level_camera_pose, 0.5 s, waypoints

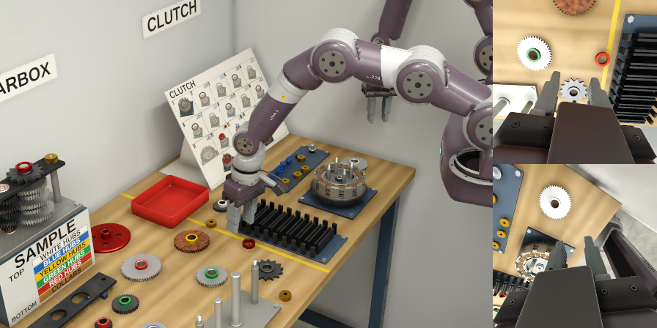R 368 841 1734, 0 100 0, 99 0 13, 30. L -13 910 1318, -10 99 3, 66 4 75, 45. Base. Camera 1019, 0 50 87, 100 0 0
R592710684500600500599500513030 L497727579490599503566504575045 B500500500

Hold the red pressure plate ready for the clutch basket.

R592710684500600500599499513030 L487729573500600500553500585045
